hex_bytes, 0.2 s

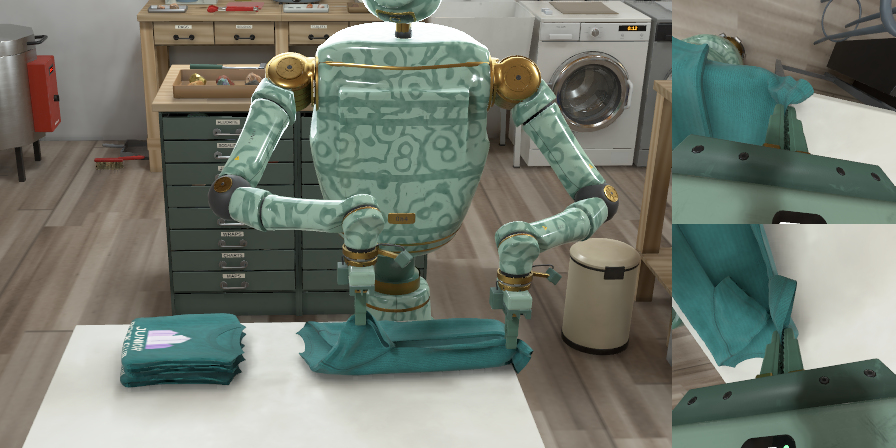R 52 891 1669, 1 100 -2, 3 -2 -100, 3. L 357 961 1700, 1 100 -6, 5 -6 -100, 3. Base. Camera 1803, 0 38 92, 100 -1 0

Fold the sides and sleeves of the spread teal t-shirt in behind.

7F66E47E87BE7F0801FD28007947ED7657F67FEFCF800800800
